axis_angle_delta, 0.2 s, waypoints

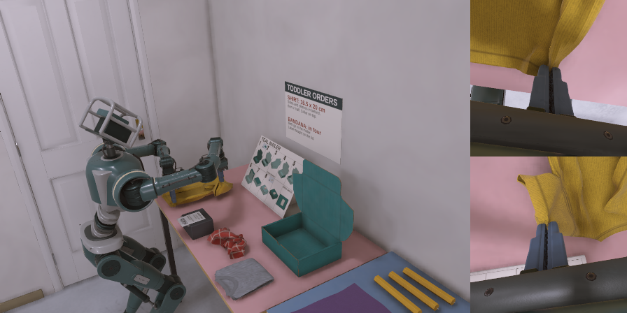R 537 -71 105, 4 0 -100, 4 100 0, 2. L 281 -12 45, -1 -11 -99, -3 -99 11, 2. Base. Camera -291 -1728 1055, 44 80 -41, 85 -51 -8

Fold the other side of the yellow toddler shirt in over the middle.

right position: 0.2 8.1 2.0; rotation: -0.52 -0.82 -0.24 6.2; gripper: 0.3
left position: 0.0 2.9 0.5; rotation: -0.99 0.09 -0.14 11.2; gripper: 0.0
base: 0.0 0.0 0.0
